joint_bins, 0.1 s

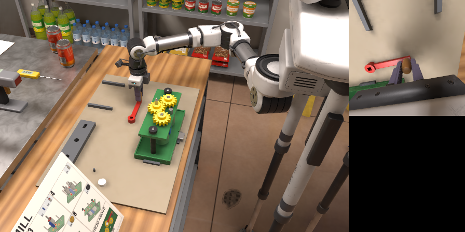R joints 71 91 -94 100 -90 86 28, 723 -185 49, 0 0 -100, 1 -100 0, 23. Torso joints 677. Base. Camera 372 836 938, 14 -72 -68, -98 -22 3

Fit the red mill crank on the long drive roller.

128 128 129 128 129 128 128 1 128 128 128 128
